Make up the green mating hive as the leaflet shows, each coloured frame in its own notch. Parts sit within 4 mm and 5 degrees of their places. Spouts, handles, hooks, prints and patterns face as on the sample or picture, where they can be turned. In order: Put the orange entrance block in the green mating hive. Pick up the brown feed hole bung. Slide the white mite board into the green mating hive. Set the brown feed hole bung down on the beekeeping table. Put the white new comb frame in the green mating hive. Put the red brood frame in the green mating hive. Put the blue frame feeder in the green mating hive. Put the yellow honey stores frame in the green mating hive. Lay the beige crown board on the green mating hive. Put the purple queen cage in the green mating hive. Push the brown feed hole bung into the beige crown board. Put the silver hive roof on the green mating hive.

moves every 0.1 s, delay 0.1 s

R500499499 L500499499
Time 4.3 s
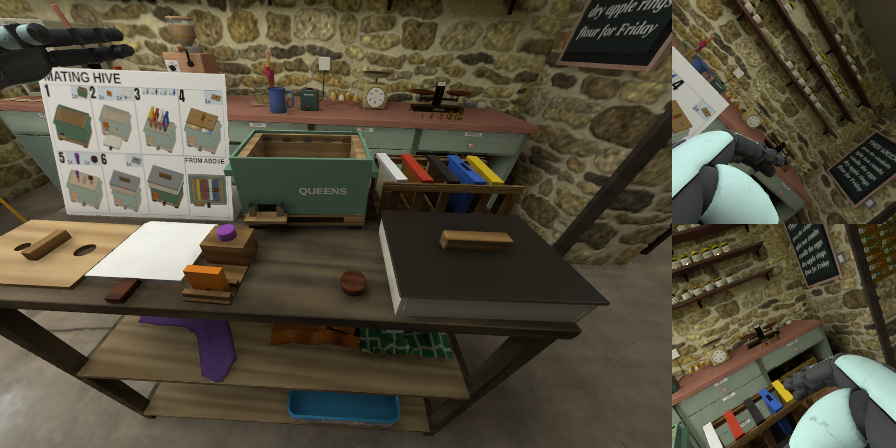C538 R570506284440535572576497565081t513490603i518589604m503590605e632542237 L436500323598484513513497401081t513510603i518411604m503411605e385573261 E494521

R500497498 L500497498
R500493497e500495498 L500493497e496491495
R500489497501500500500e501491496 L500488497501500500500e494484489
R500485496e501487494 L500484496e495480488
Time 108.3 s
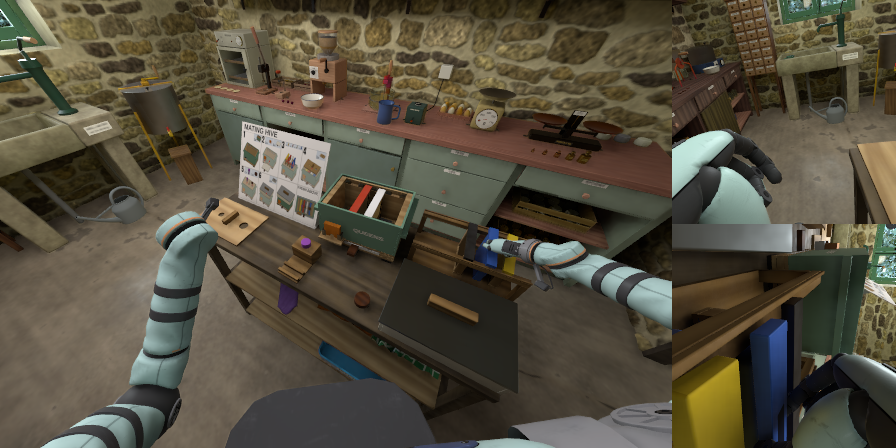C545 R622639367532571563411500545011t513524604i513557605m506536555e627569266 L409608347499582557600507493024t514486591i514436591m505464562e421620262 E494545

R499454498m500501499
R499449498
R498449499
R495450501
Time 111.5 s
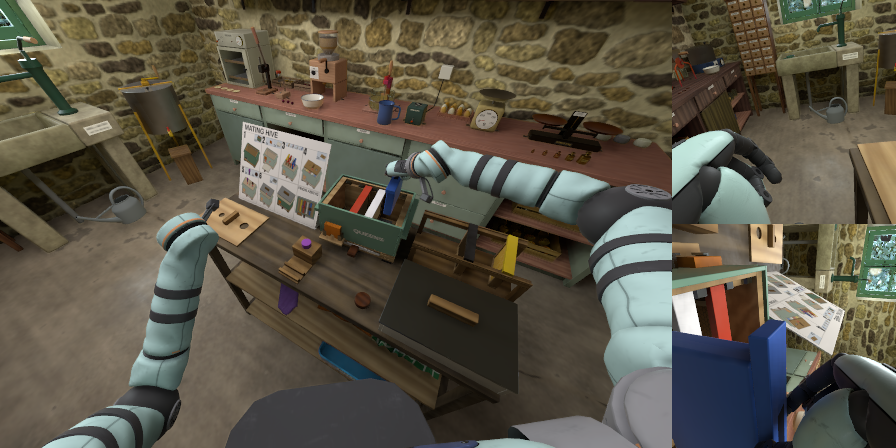C545 R545602402529571565408501540012t512523604i513557605m505538552e598558309 L409609347499582557600507493024t514486591i514436591m505464562e421620262 E494545

R500532498499500500500
R499533498498500501500
R499533498
R499529498499500501500
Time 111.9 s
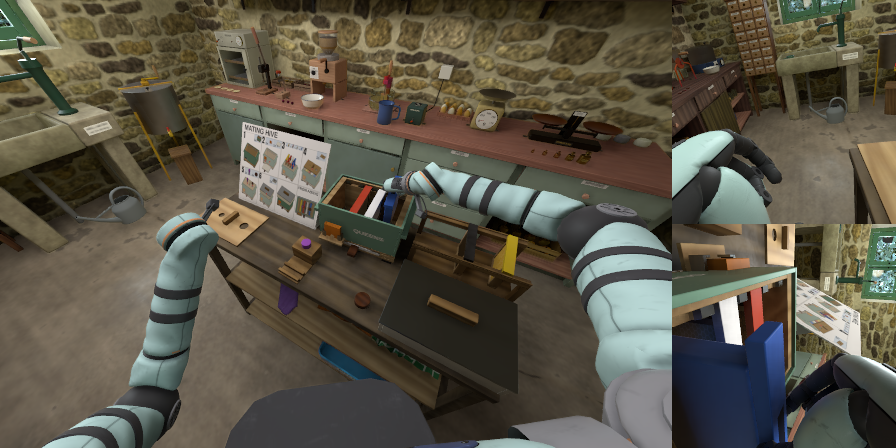C545 R545617402528572563408500540012t511523604i513557605m505538552e596567309 L409609347499582557600507493024t514486591i514436591m505464562e421620261 E494545

R500521498
R500511498499500500500
R499503498
hold
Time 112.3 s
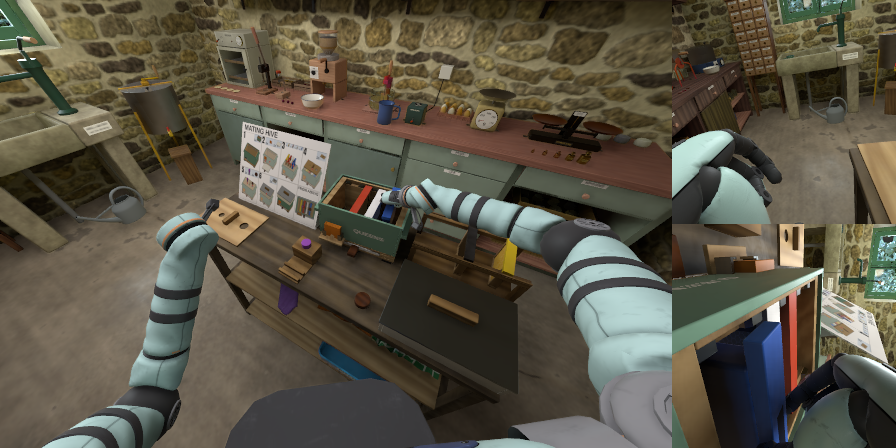C545 R545626402527573562408500540012t511523604i513557605m505538552e594571308 L409609347499582557600507493024t514486591i514436591m505464562e421620261 E494545

hold
hold
Rt504525490
R500498498
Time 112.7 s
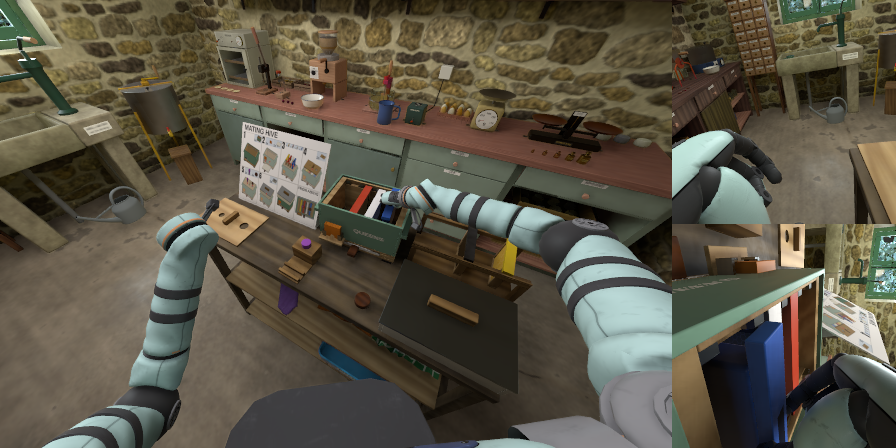C545 R545626402528573562408501540012t511523604i513557605m505538552e594571309 L409609347499582557600507493024t514486591i514436591m505464562e421620262 E494545

hold
hold
hold
R499499498500502501500
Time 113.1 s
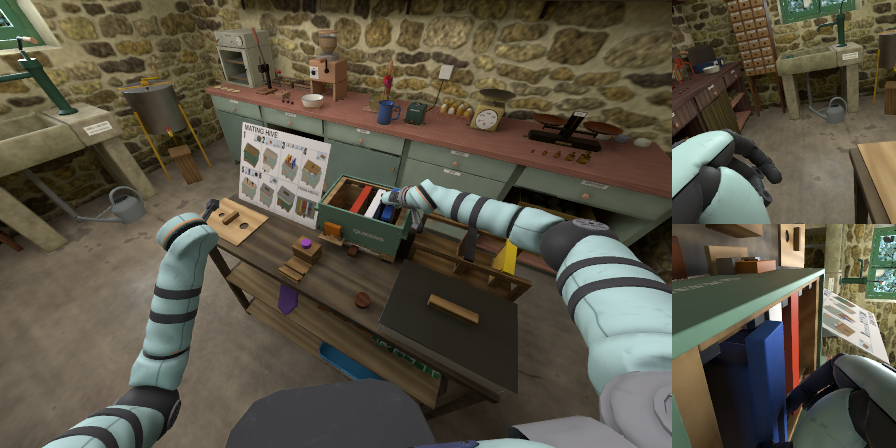C545 R545626402528573562408501540012t512523604i513557605m505538552e594571308 L409609347499582557600507493024t514486591i514436591m505464562e421620261 E494545

R498500499500504501500
R498500499500504501500e496511499
R499501499e497511498
R500501499e498506499
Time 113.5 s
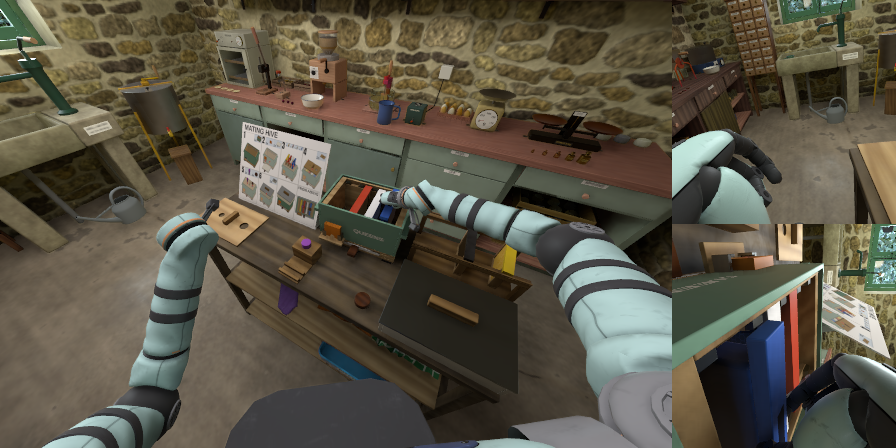C545 R545627402529574560410499544012t512524604i513557605m505538552e593575308 L409609347499582557600507493024t514486591i514436591m505464562e421620262 E494545

R501500500
R501501500
R500502499
R499504497502500499500
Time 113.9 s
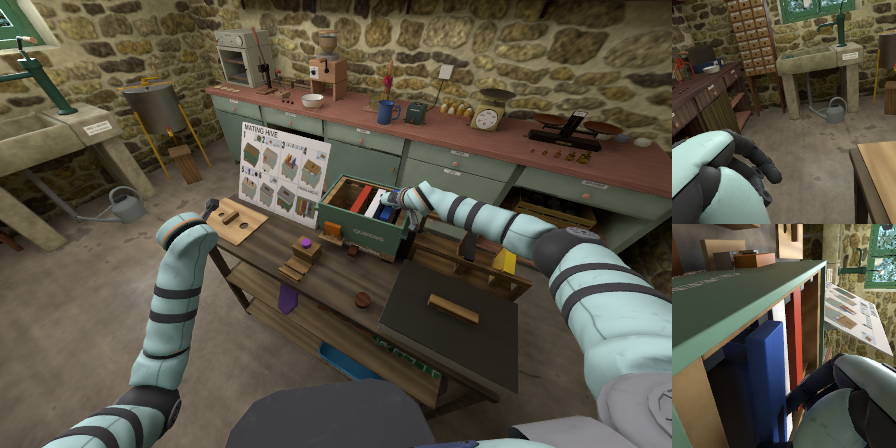C545 R545628402529574561410499544012t512524604i513557605m505538552e593576308 L409608347499582557600507493024t514486591i514436591m505464562e421620262 E494545

R498504497503500499500
R498504498502500499500e497512496
R499504498501500499500e496512497
R500502498
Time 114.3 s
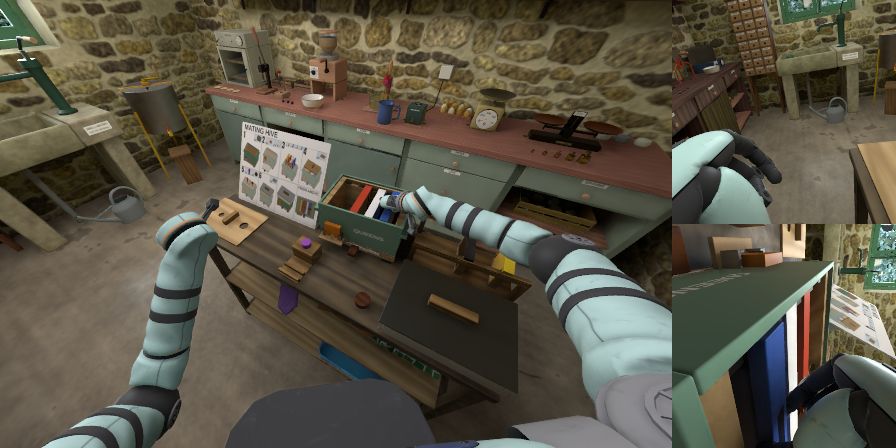C545 R545630402530572562410499544012t512524604i513557605m505538552e592580306 L409608347499582557600507493024t514486591i514436591m505464562e421620262 E494545

hold
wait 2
Rt502513496i502487496
Rt499500500i500499500
Rt500499500i500501500e498504499
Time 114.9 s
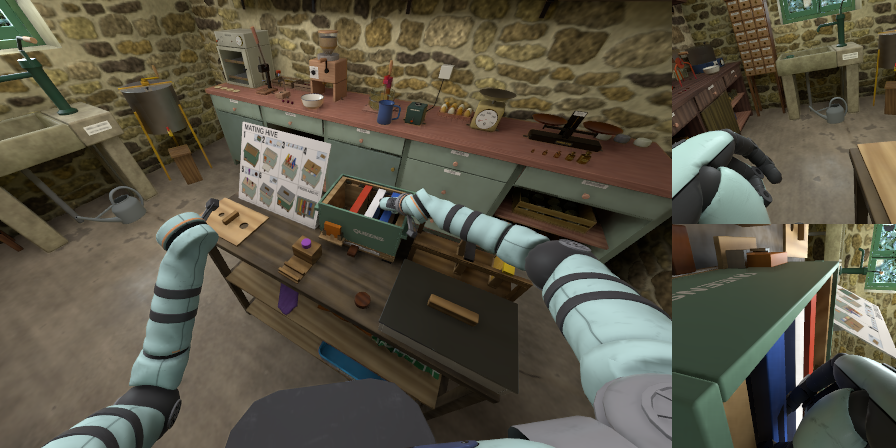C545 R545631402531572563410500544013t512523604i513557605m505538552e592581306 L409608347499582557600507493024t514486591i514436591m505464562e421620262 E494545

Rt500499500i500502500
Rt500499500i500502500
Rt500498500i500502500
Rt500496500i500503500
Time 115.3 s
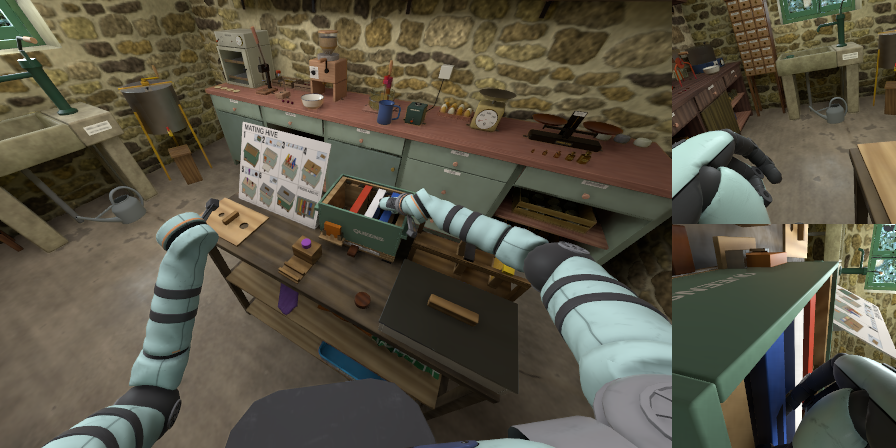C545 R545631402531572563410499544017t512521604i513560605m505538552e592582306 L409609347499582557600507493024t514486591i514436591m505464562e421620262 E494545

Rt500495500m500499502
Ri500501500m500499505
Rt501498500m500498506
Rm500499506
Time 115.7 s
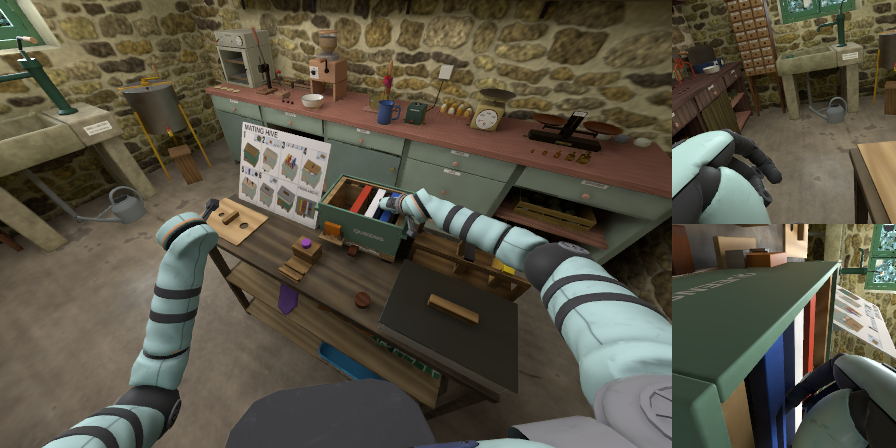C545 R545631402531572563410499544022t512516604i513563605m505537556e592582306 L409609347499582557600507493024t514486591i514436591m505464562e421620262 E494545

Rm500500505
R500495498
R500491498
R500484499
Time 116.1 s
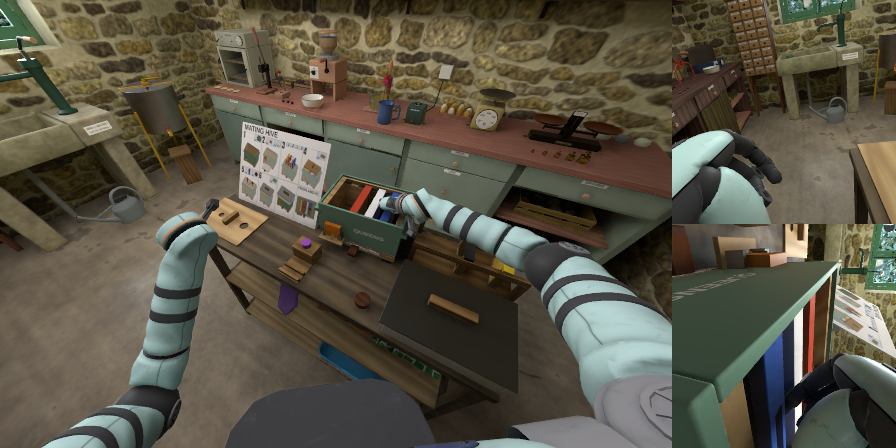C545 R545630401531572563410500544021t512516604i513563605m505537561e592581306 L409609347499582557600507493024t514486591i514436591m505464562e421620262 E494545

R500477499
R500476499m500500501
R499481499
R499488498
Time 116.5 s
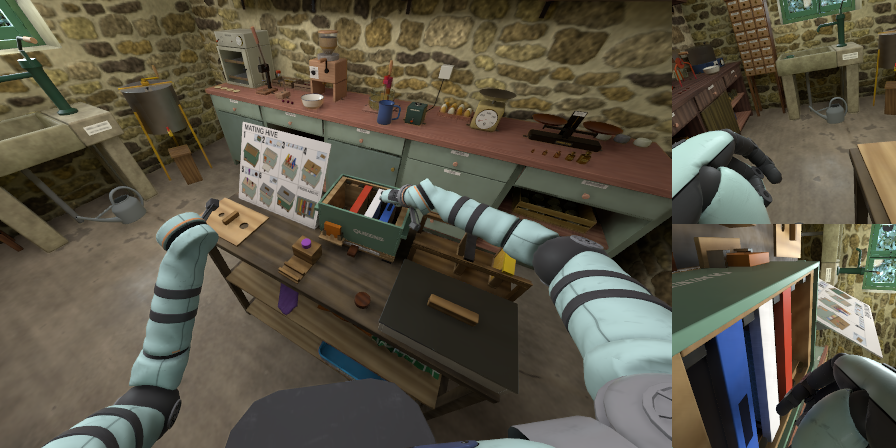C545 R545622402531572563410499544021t512516604i513563605m505537562e594577306 L409608347499582557600507493024t514486591i514436591m505464562e421620262 E494545

hold
R500497499
hold
hold
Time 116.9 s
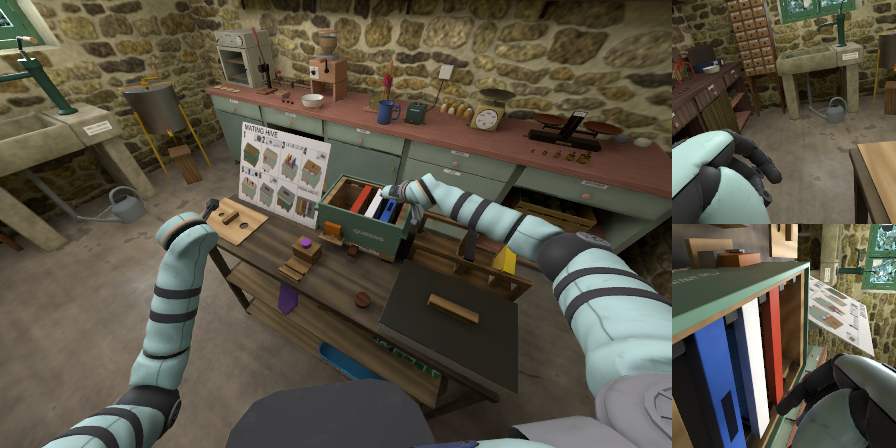C545 R545620402531572563410499544021t512516604i513563605m505537562e595576306 L409609347499582557600507493024t514486591i514436591m505464562e421620262 E494545

hold
R497498498501498501500
R494498497501496502500e499505499
R491496497501495503500e498506499
R487494496501493505500e499506498
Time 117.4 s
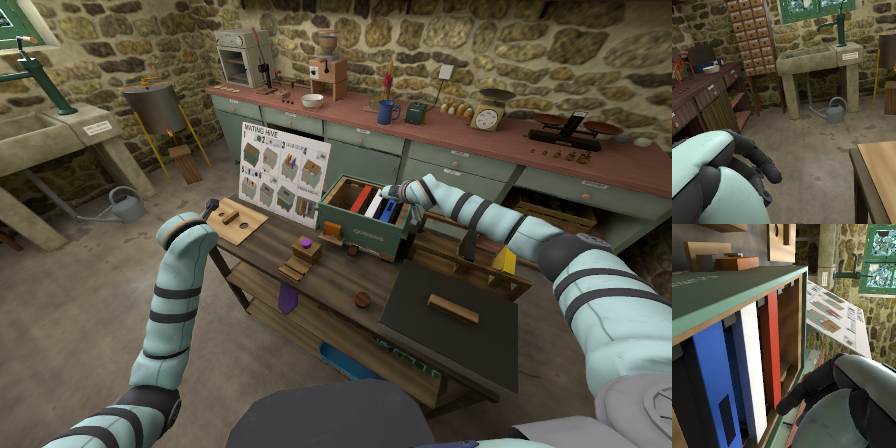C545 R543619401527572564409497541021t512516604i513563605m505537562e595578306 L409608347499582557600507493024t514486591i514436591m505464562e421620262 E494545

R485491496503491508500e499506498
R484488497505491510500e499508497
R484484498507491511500e499509496
R485479499509491513500e499511495
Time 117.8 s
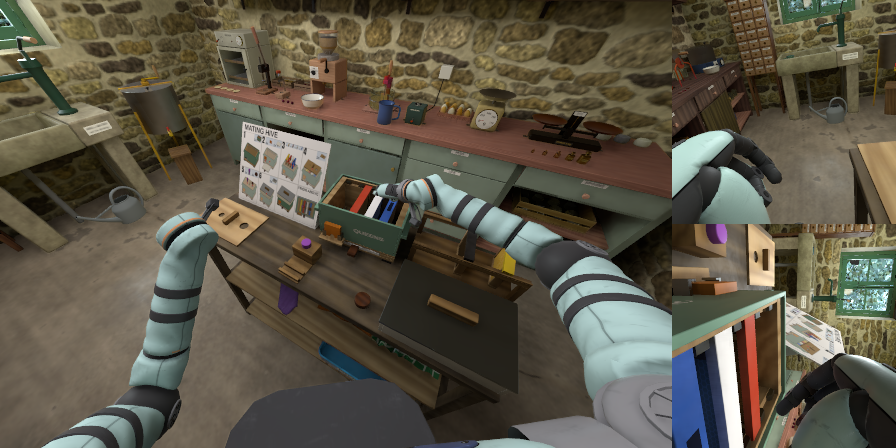C545 R536616401509570570405484528021t512516604i513563605m505537562e595581304 L409609347499582557600507493024t514486591i514436591m505464562e421620262 E494545

R489473501512493514500e500512494
R496468504515497515500e500513493
R505465507517502516500e500514492
R516463509518507516500e500515491
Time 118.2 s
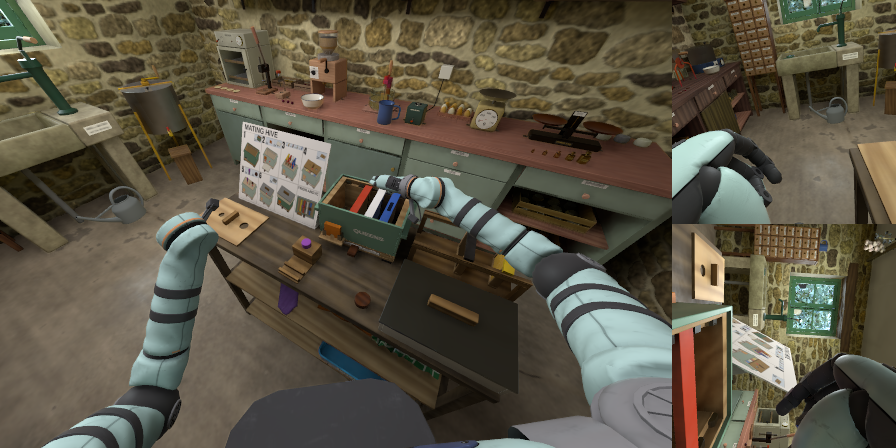C545 R532603403489555583410459516021t513516604i513563605m505537562e595586301 L409608347499582557600507493024t514486591i514436591m505464562e421620262 E494545

R529465511518513515500e500516489
R543470512516519514500e500517488
R556478511512525512500e499518487
R566490507506528509500e500518486
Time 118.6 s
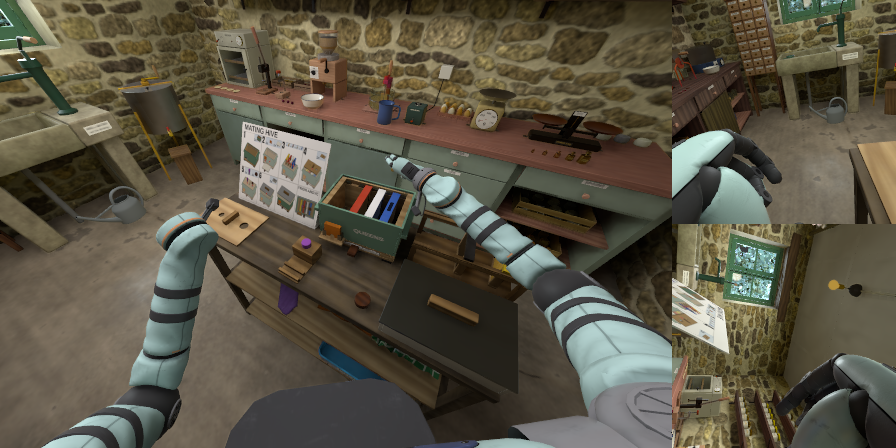C545 R548589409500532595426436521021t513516604i513563605m505537562e596593296 L409608347499582557600507493024t514486591i514436591m505464562e421620262 E494545

R574504502499531506500e500517485
R577518496492531504500e499518484
R576530489485529502500e499517484
R572540480479524500500e500516483
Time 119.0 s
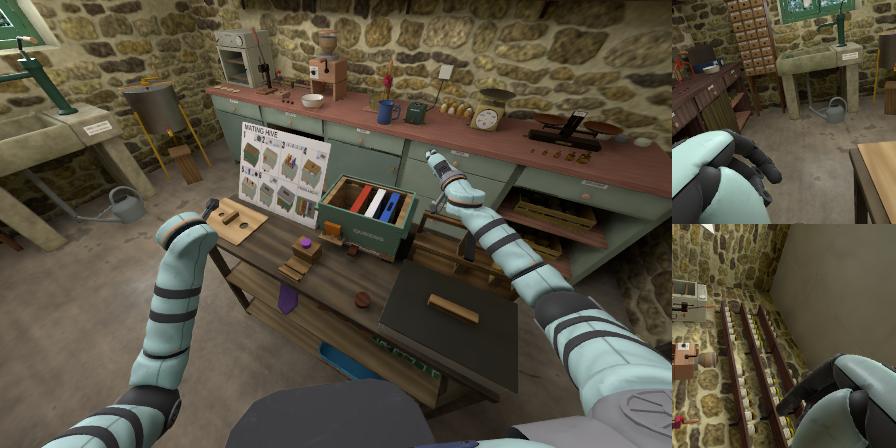C545 R582594409538539584448434554021t513516604i513563605m505537562e597599288 L409608347499582557600507493024t514486591i514436591m505464562e421620262 E494545

R566546472475519498500e501514482
R559547466473512496500e502512482
R552544461472505496500e503511482
R544539458473498496500e504510481
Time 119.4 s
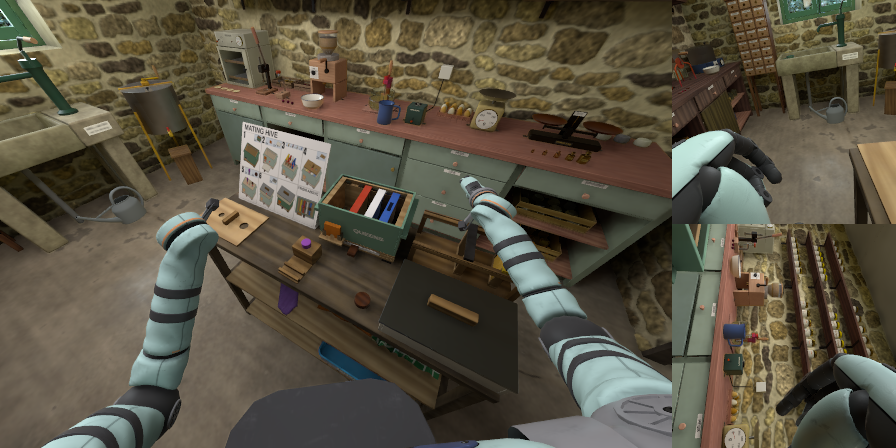C545 R611615396557563553462463585021t513516604i513563605m505537562e599605280 L409609347499582557600507493024t514486591i514436591m505464562e421620262 E494545

R535532458476491496500e505508482
R528524460481486497500e505506483
R523517463486484497500e505505483
R518510467491482497500e505504485
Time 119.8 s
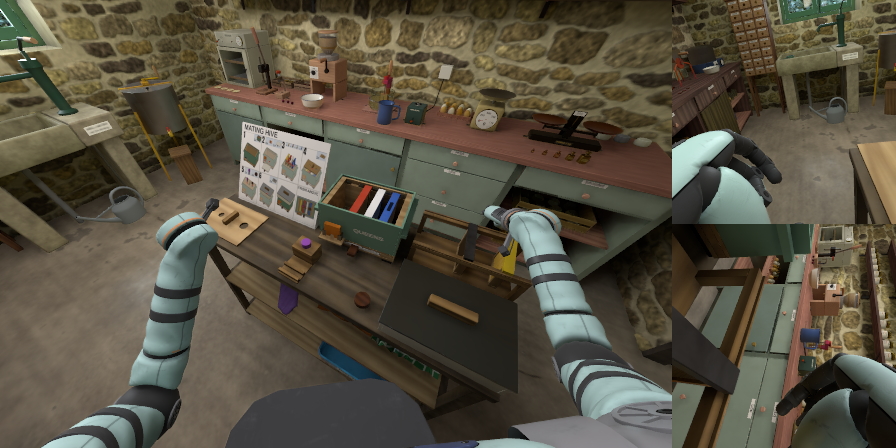C545 R626630378553575539447493585021t513516604i513563605m505537562e602608271 L409608347499582557600507493024t514486591i514436591m505464562e421620262 E494545

R513505471495482498500e504503486
R510500475499483498500e504502487
R509497479501484497500e503502489
R507496483503486497500e503502491
